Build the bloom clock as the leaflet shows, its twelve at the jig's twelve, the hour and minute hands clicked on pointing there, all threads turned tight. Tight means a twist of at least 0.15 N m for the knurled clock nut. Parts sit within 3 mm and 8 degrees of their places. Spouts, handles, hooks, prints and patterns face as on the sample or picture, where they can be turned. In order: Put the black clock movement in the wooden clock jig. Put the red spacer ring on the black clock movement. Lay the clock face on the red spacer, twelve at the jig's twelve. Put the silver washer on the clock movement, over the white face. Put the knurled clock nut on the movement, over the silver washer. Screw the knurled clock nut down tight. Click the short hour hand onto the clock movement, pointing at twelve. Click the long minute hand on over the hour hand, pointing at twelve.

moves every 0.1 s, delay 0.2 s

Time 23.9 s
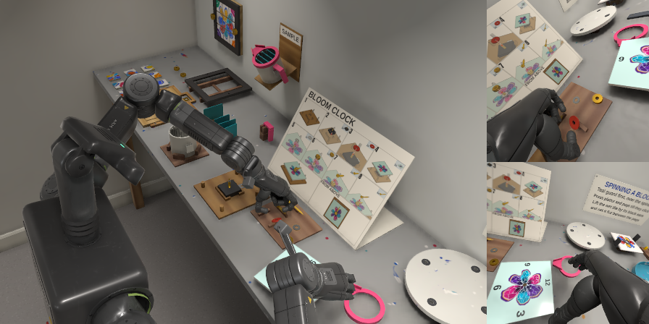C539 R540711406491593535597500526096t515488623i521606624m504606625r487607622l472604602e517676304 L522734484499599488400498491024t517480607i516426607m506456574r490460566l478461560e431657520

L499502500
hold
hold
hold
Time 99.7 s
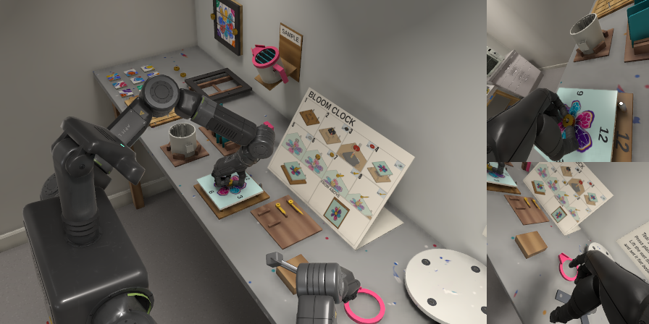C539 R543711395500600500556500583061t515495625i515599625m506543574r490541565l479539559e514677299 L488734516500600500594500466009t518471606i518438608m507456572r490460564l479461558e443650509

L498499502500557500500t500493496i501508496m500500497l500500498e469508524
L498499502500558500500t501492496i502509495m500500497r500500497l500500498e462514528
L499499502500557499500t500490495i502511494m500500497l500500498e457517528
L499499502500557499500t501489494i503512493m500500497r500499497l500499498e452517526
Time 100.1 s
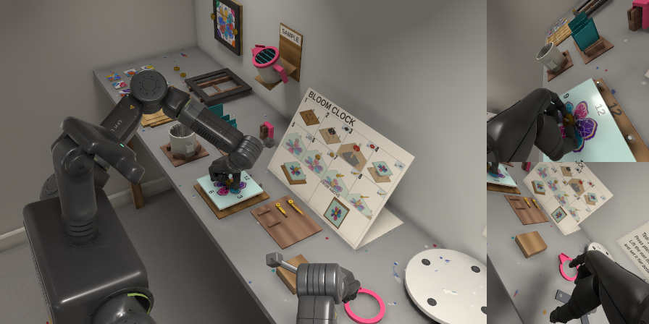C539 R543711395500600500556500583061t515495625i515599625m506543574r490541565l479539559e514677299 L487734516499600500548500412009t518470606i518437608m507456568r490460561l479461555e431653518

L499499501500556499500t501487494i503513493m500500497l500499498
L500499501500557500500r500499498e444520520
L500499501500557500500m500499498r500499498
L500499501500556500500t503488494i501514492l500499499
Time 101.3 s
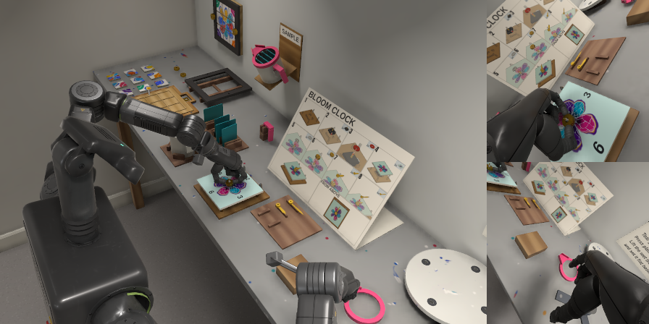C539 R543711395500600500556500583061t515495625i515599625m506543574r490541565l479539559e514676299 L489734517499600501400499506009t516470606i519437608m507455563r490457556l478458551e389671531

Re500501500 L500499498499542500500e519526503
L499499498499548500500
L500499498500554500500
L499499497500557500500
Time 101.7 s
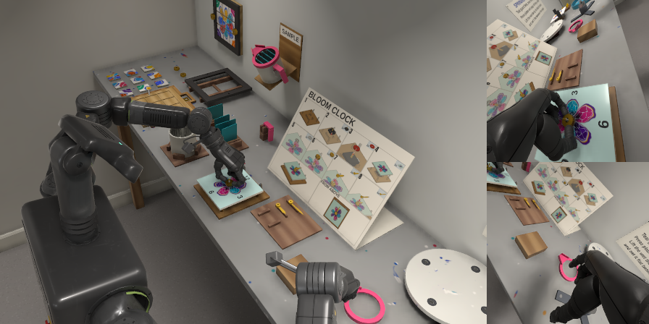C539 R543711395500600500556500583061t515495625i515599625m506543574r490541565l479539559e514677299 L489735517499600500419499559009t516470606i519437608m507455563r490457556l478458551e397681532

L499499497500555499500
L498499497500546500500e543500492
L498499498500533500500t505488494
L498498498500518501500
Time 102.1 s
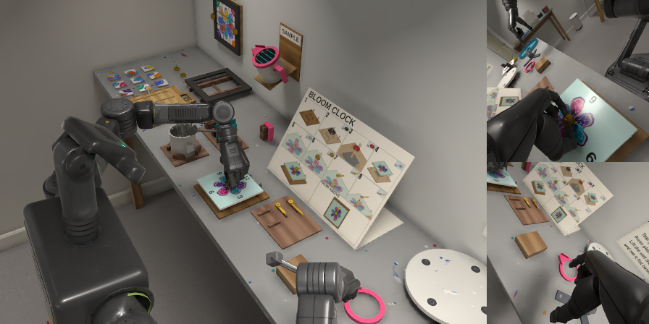C539 R543711395500600500556500583061t515495625i515599625m506543574r490541565l479539559e514677299 L489735517500600500483500599009t516470606i519437608m507455563r490457556l478458551e415683530

hold
hold
Lt503489494i501512493
Lt501495498i500506497
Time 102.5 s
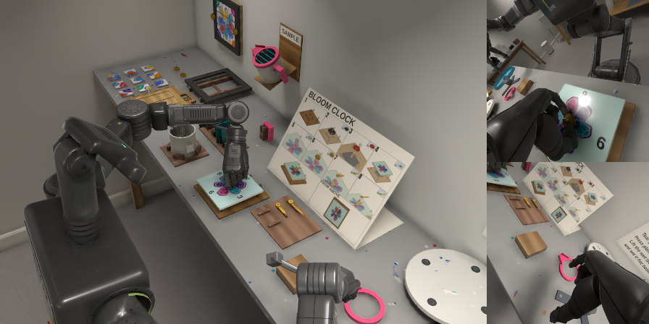C539 R543711395500600500556500583061t515495625i515599625m506543574r490541565l479539559e514677299 L489734516500600499506501600009t517470606i519437608m507455563r490457556l478458551e420683529

Lt500501500i501500500
L498499499501498500500i501499500
L498499499501487500500t500502500i501498500
L499499500501474500500t500502500i500497500
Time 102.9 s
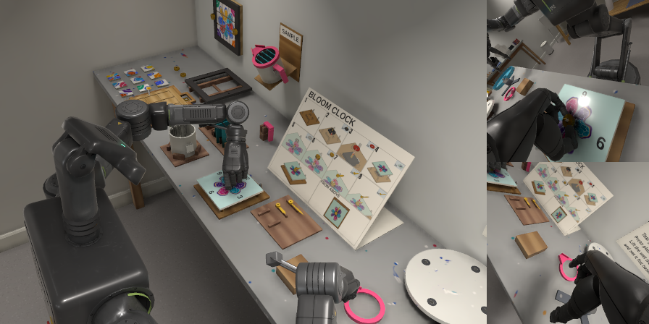C539 R543711395500600500556500583061t515495625i515599625m506543574r490541565l479539559e514677299 L489734516500600499506501600010t517471607i518437608m507455563r490457556l478458551e419683529

L499499501501458500500t500503499i500497500e462498508
L498500502501448500500
L498499502500444499500
L498499502500444499500t500499500i499499500m500501504r500501504l500501503e454492502
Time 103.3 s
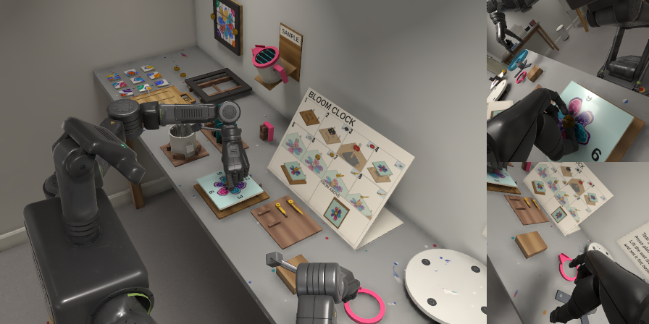C539 R543710395500600500556500583061t515495625i515599625m506543574r490541565l479539559e514677299 L489734516499600501455499590015t517474606i519433608m507455563r490457556l478458551e406682531

L499499501500449499500t500499500m500502507
L499498500500455499500m500502508r500502507l501502506
L499499500500458499500m500500506l500501504
L499498500500459499500m500499504r499500504l500500503
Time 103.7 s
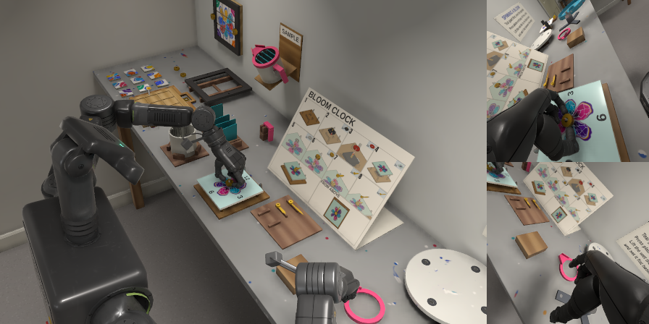C539 R543711395500600500556500583061t515495625i515599625m506543574r490541565l479539559e514676299 L489735517499600500410499544014t517474606i518432608m507457568r490458559l478459553e390680532

L498499499500460500500m500499503r500500502l500500502
L498499499500459500500r500500502
L499499500500457500500
L500499500500455499500r500500502l501500501
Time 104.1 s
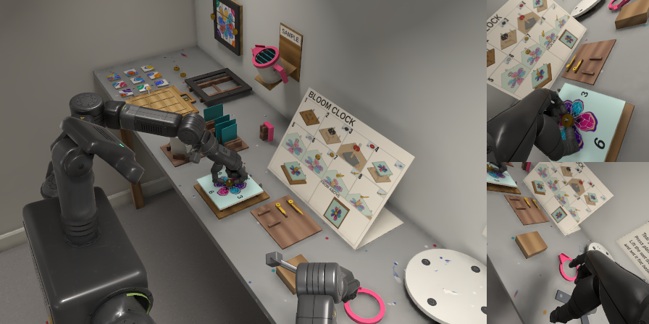C539 R543711395500600500556500583061t515495625i515599625m506543574r490541565l479539559e514676299 L488735517499600500401499488015t517474606i518432608m507456573r490459564l478460558e388678531

L499499500500451500500r500501501
L499499500500446500500e544494499
L499499499500443500500l500501501
L499499499501441501500
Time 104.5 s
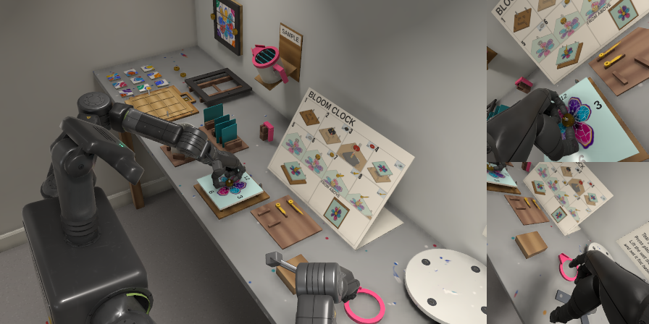C539 R543711395500600500556500583061t515495625i515599625m506543574r490541565l479539559e514676299 L488735517500600499429499430015t517474606i518432608m507456574r490460566l479460559e400677532

L499499498500442501500e556495488
L499500498500442501500e552481484
L498499498500442501500e549469479
L498499498500441501500e545468476
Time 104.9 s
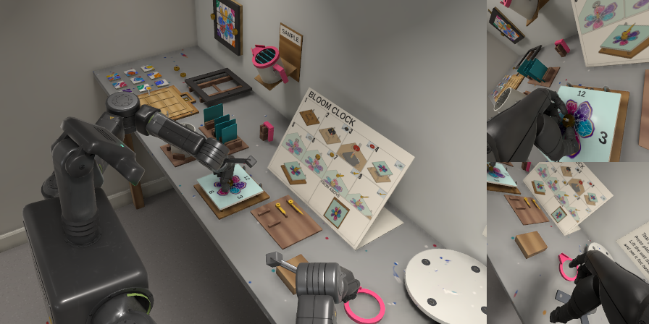C539 R543710395500600500556500583061t515495625i515599625m506543574r490541565l479539559e514676299 L488734516501600499502499400015t517474606i518432608m507456574r490460566l479461560e421674527

L499498498500442501500e540469474
L500498499500443501500e531477477
L500498499500453500500e524483481
L500499499500466500500e520473476
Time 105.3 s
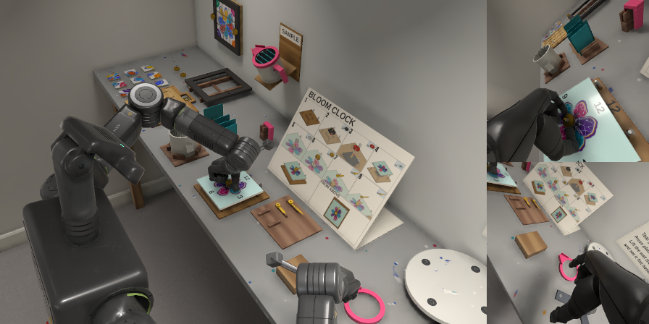C539 R543711395500600500556500583061t515495625i515599625m506543574r490541565l479539559e514677299 L487735516500600500575500433015t517474606i518432608m507456574r490460566l479461560e437662518

L499499499499476500500e521465470
L499498500500485500500e514474476
hold
hold
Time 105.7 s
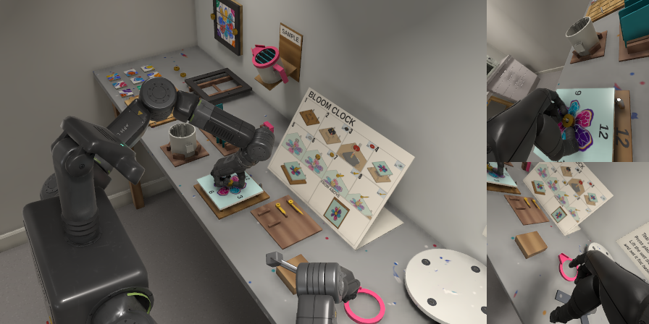C539 R543711395500600500556500583061t515495625i515599625m506543574r490541565l479539559e514676299 L488734515500600501597500476015t517474606i518432608m507456574r490460566l479461560e445651508

hold
hold
L498500501t501496500i500505499
L499499502500500499500t501495500
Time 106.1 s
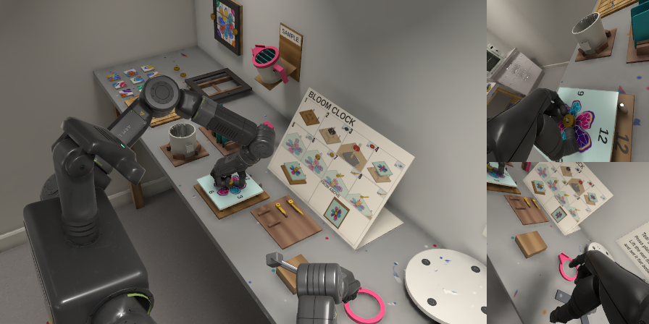C539 R543711395500600500556500583061t515495625i515599625m506543574r490541565l479539559e514676299 L488734516500600500597500477015t517474606i518432608m507456574r490460566l479461560e445651507

L499499502t500498500i500505500
Lt500501500
Lt500496498i501505498m500500499r500500499l500500499
L498500500500502500500t501490496i502510495m500500497r500500497l501500497
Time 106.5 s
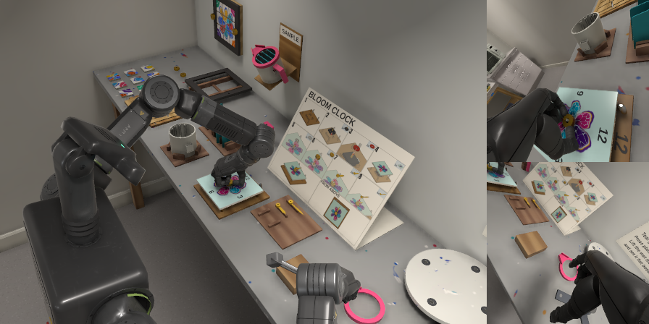C539 R543711395500600500556500583061t515495625i515599625m506543574r490541565l479539559e514676299 L488734516500600500597500477011t517472607i518436608m507456574r490460566l479461560e444651508

L498500500499512500500t502485493i503513492
L498499501500525500500t502486494m500500497r500500497l501499497e492499506
L498499502500540500500t502485494i503514493m500500497r500500497l501499497e485502513
L498500502500551500500m500500497r500500497e475506521
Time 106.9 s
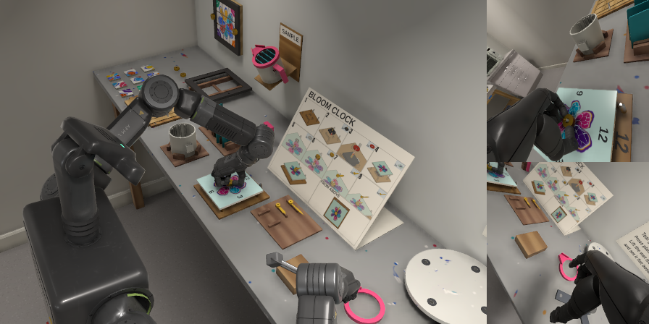C539 R543711395500600500556500583061t515495625i515599625m506543574r490541565l479539559e514677299 L488734516500600500594500466009t517471606i518437608m507456571r490460563l479461557e443650509

L498500502500556500500m500500497r500500497l500500498e468511526
L498500502500557500500t502485493i500515492m500500497r500500497l500500498e463513527
L499500502500558500500e458513526
L499500502500558500500m500500497r500499498l500499498e452517526
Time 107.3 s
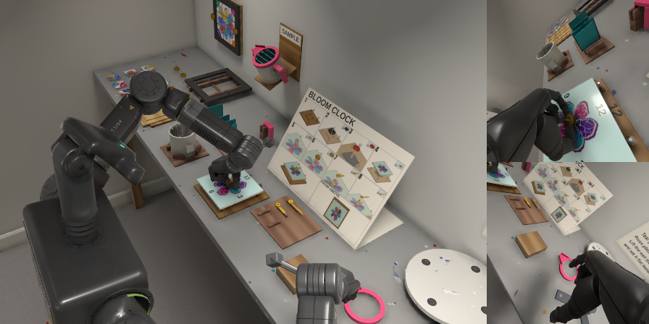C539 R543711395500600500556500583061t515495625i515599625m506543574r490541565l479539559e514677299 L487734516500600500549500413009t517470607i521437608m507456568r491460560l479460554e431653518

L499500501499557500500e448522524
L499500501499557500500
L500500501500557500500m500499498r499499499l500499499
L500500501500557499500
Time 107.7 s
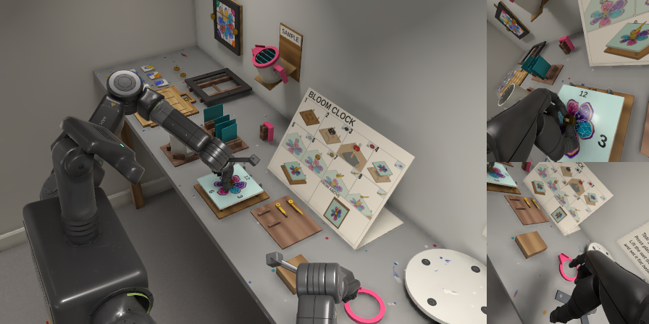C539 R543711395500600500556500583061t515495625i515599625m506543574r490541565l479539559e514677299 L488734517499600499470499405009t518470607i518437608m507456564r491460558l479459552e410661528

L500500500500551499500
L499500500500546500500r500499499
L500500500499542500500e479504500
L500500500499539500500
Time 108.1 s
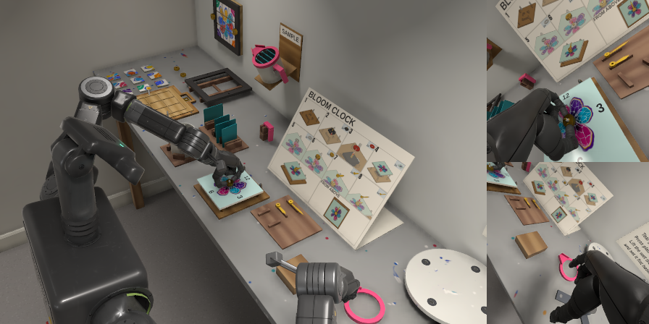C539 R543711395500600500556500583061t515495625i515599625m506543574r490541565l479539559e514677299 L488734518499600500412500452009t518470607i518437608m507455563r490459557l478459551e392667530

L500500499499537500500e495508501
Re499502500 L500500499499536500500r500499499e498519503
Re499501500 L500500499499537500500e503525504
L499500499499539499500e509525503
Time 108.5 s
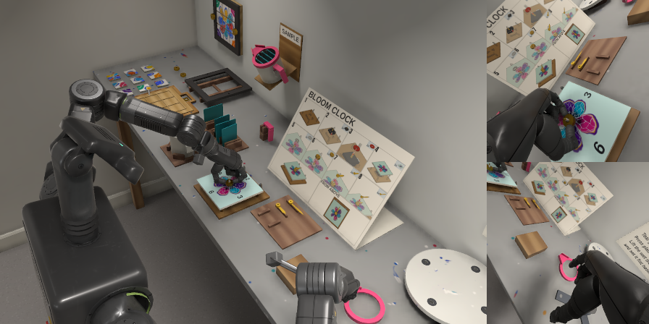C539 R543711395500600500556500583061t515495625i515599625m506543574r490541565l479539559e514677299 L489734518499600501400499506009t518470607i518437608m507455563r490458556l478459551e389670531

Re500501500 L499500499500542500500e518527503
L499500499500548500500
L499500498500554500500
L499500497500558500500
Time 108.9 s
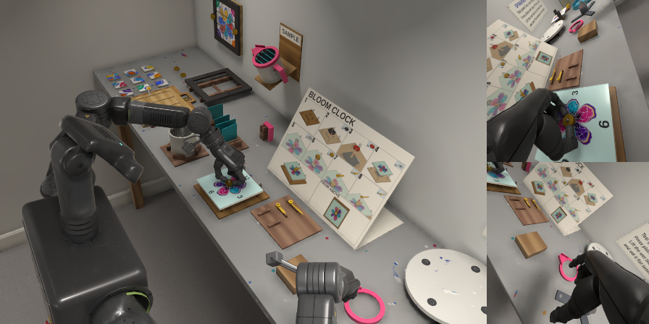C539 R543711395500600500556500583061t515495625i515599625m506543574r490541565l479539559e514677299 L489734517499600500419499558009t517470607i518437608m507455563r490457556l478459551e396681532

L498500497500555500500e550503493
L498500498500546500500
L498500498500533500500
L498500499500517500500
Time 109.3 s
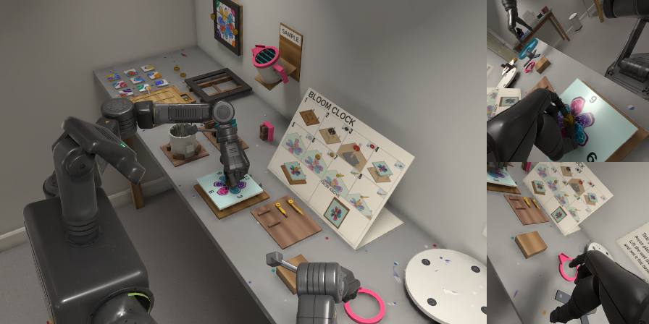C539 R543711395500600500556500583061t515495625i515599625m506543574r490541565l479539559e514677299 L489734517500600500483500599009t517470607i518437608m507455563r490457556l478459551e415683530

hold
L498500499501501500500
hold
Lt502487494i503514492
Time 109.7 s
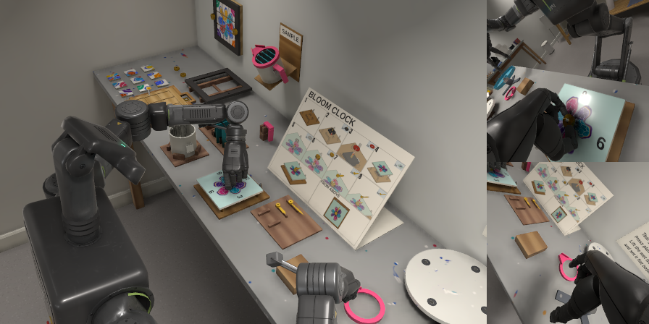C539 R543711395500600500556500583061t515495625i515599625m506543574r490541565l479539559e514677299 L489734517500600499505501600009t517470607i518437608m507455563r490457556l478459551e419683529

Lt501494498i501507497
Lt500501500i500500501
Li500499500
L498500500t500502500i500498500
L498500500501490500500t500502500i500497500
L499500501501478500500t500503500i500497499
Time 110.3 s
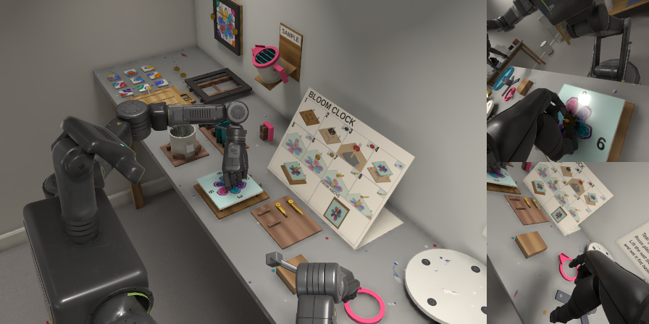C539 R543711395500600500556500583061t515495625i515599625m506543574r490541565l479539559e514677299 L489734516500600500506500600012t517472607i518436609m507455563r490457556l478459551e419683529

L499499501501463500500t500503500e466496508
L499499502500451500500
L498499502500445500500t500499499m500501505r500500503l500500503
L499499502500444499500m500502507r500501503l500501503e452493502
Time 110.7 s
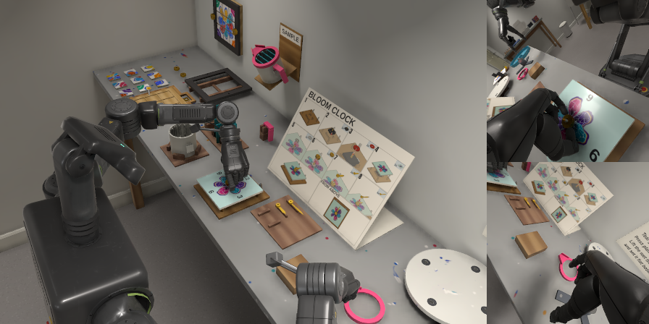C539 R543711395500600500556500583061t515495625i515599625m506543574r490541565l479539559e514677299 L489735517499600501460499592016t517475607i518433608m507455563r490457556l478459551e407682531

L499498501500448499500m500501509r500502507l501502506
L499497500500453499500r500501504l500501504
L499500499500457499500m499499504l500500503
L500498500500459499500r500500502l500500502
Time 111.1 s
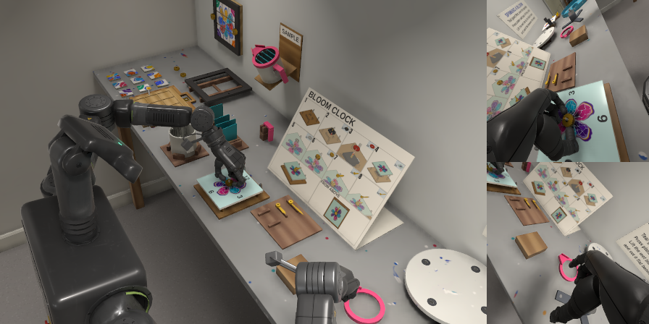C539 R543711395500600500556500583061t515495625i515599625m506543574r490541565l479539559e514676299 L488735517499600500406499534014t517474606i518433608m507457572r490459562l478460557e391680532

L499499500500461500500m500500502
L498499500500460500500r500500502
L498498500500458500500r500500502l500500501
L499498500500455500500
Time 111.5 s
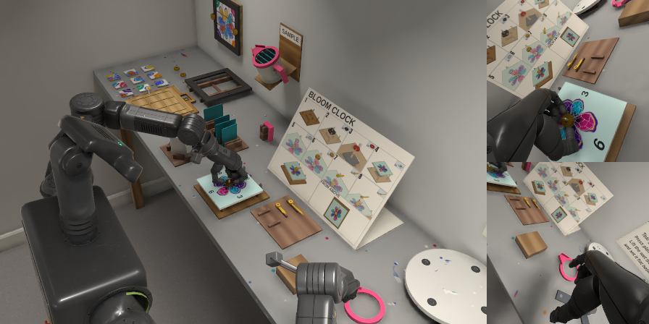C539 R543711395500600500556500583061t515495625i515599625m506543574r490541565l479539559e514676299 L488735517499600500401499486014t517474606i518433608m506456574r490459564l478460558e388678531

L499499500500451500500e530495501
L500499499501447500500r500501501
L499499499501444500500l501501501
L499498499501442500500e556495493
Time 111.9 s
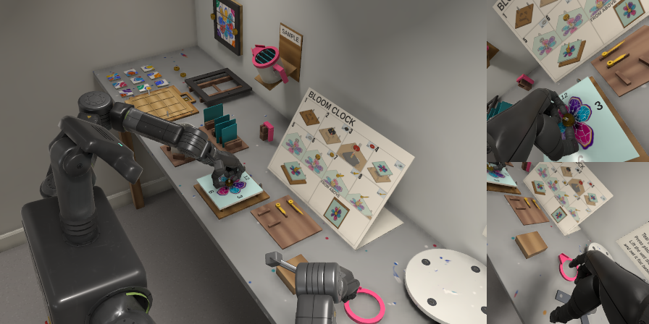C539 R543711395500600500556500583061t515495625i515599625m506543574r490541565l479539559e514677299 L488735517500600499439499420014t517474606i518433608m507457574r490460565l478460559e398677532

L498500499500442501500
L499499498500442501500e555488485
L499500497499442501500e552475480
L499498498500442501500e547465476
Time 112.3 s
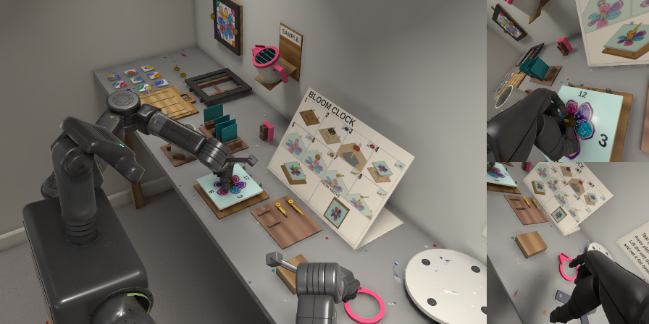C539 R543711395500600500556500583061t515495625i515599625m506543574r490541565l479539559e514677299 L487735517501600499506499400014t517474606i518433608m507457574r490460566l479461560e419675528

L499499498500441501500e541466474
L499498499500441501500e534475476
L500498499500448500500e527484480
L500499499500461500500e523476476
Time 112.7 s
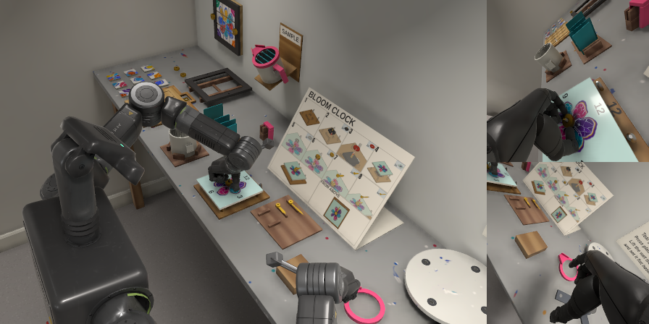C539 R543711395500600500556500583061t515495625i515599625m506543574r490541565l479539559e514677299 L487735516500600500578500437014t517474606i518433608m507457574r490460566l479461560e436662518

L499499499500472500500e522464469
L499498500500483500500e515472475
hold
L498500501499499500500
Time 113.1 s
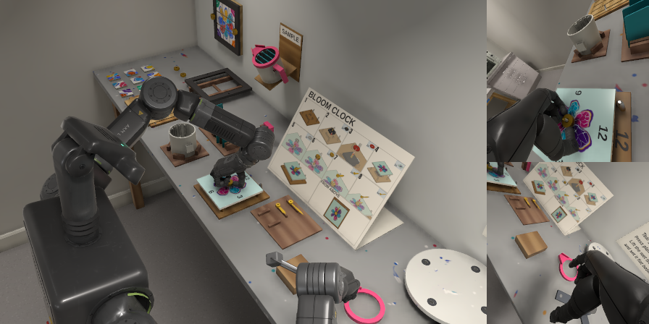C539 R543711395500600500556500583061t515495625i515599625m506543574r490541565l479539559e514677299 L488734516500600501597500476014t517474606i518433608m507457574r490460566l479461560e444651508

L498500501
hold
Lt501495500i500505500
L499499500
